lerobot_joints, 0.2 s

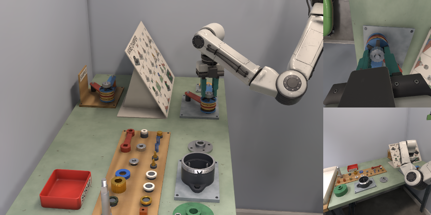R joints -82 44 74 111 -48 -115 -132, 697 157 950, 0 0 -100, 87 50 0, 33. Torso joints 515. Base. Camera 326 1598 1603, 33 -84 -44, -93 -36 0
{"j1.pos": -81.9, "j2.pos": 44.0, "j3.pos": 74.3, "j4.pos": 110.6, "j5.pos": -47.7, "j6.pos": -115.5, "j7.pos": -131.8, "grip.pos": 35, "t1.pos": 515.1, "forward.pos": 0.0, "left.pos": 0.0, "turn_left.pos": 0.0}

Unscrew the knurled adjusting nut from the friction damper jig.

{"j1.pos": -81.9, "j2.pos": 44.0, "j3.pos": 74.3, "j4.pos": 110.5, "j5.pos": -47.7, "j6.pos": -115.4, "j7.pos": -131.6, "grip.pos": 51, "t1.pos": 515.0, "forward.pos": 0.0, "left.pos": 0.0, "turn_left.pos": 0.0}
